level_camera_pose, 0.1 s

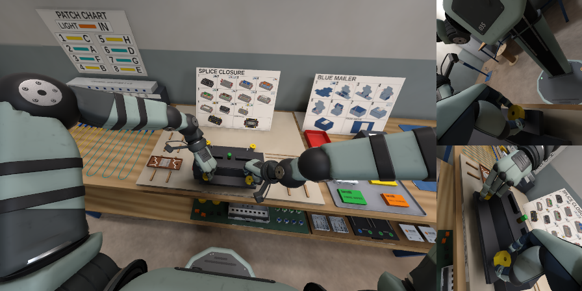R 115 481 255, 0 100 -1, -48 1 88, 13, tips 12 22 104, 13 57 105, 5 38 52, -9 35 48. L -44 481 273, 1 100 1, -64 0 77, 13, tips 14 -22 104, 13 -57 106, 5 -38 53, -8 -36 47. Base. Head 6 49. Camera 584, 0 75 66, 100 0 0
R529620314500600499452501588013t500500500i500500500m500500500r500500500 L489620318501600501436500577013t500500500i500500500m500500500r500500500 B500500500 E500500

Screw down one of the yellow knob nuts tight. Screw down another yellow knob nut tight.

R529620314500600500487500599000t502512497i502486496r500499501 L489620318500600500469500595000t498487497i502516495
